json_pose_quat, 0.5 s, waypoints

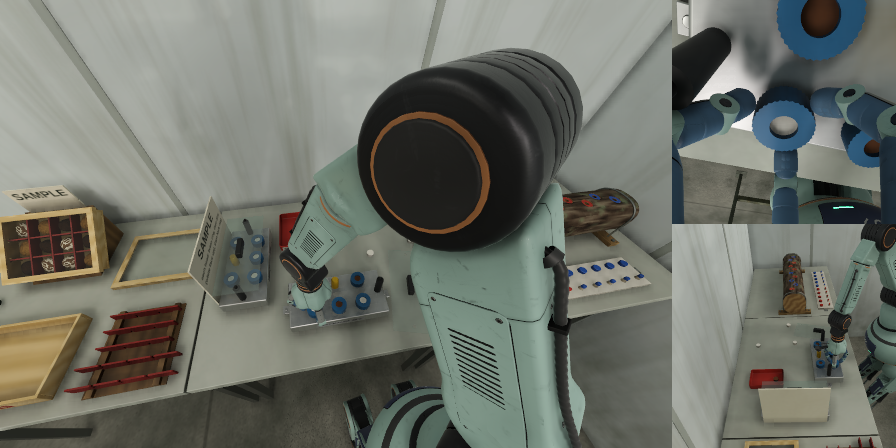R 303 184 886, -1 0 -100, -34 -94 0, 42, tips 0 -30 146, 25 14 146, -24 16 146. Base. Camera 48 190 1519, 63 -17 -75, -25 -97 0
{"arm": {"position": [0.303, 0.184, 0.886], "rotation": [0.001, -0.985, 0.175, 0.004], "gripper": 0.042, "thumb": [0.000, -0.030, 0.146], "index": [0.025, 0.014, 0.146], "middle": [-0.024, 0.016, 0.146]}, "base": [0.000, 0.000, 0.000]}

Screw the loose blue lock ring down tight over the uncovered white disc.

{"arm": {"rotation": [-0.001, -0.980, -0.200, 0.004], "gripper": 0.047, "thumb": [0.000, -0.032, 0.147], "index": [0.028, 0.016, 0.147], "middle": [-0.027, 0.016, 0.147]}, "base": [-0.001, 0.000, 0.000]}
